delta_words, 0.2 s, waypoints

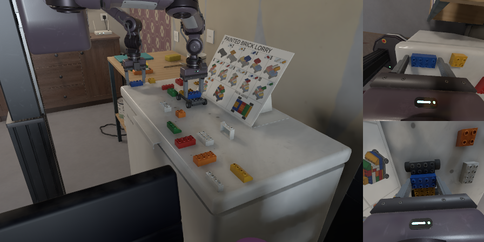R 53 425 1083, -1 100 1, -89 0 -45, 62. L -240 456 1324, 0 100 0, 90 0 44, 76. Base. Camera 475, 0 46 89, 100 0 0

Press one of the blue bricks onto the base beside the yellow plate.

R down 1 tipaway 0 open 13 L right 1 down 2 tipaway 0 close 24 B500500500
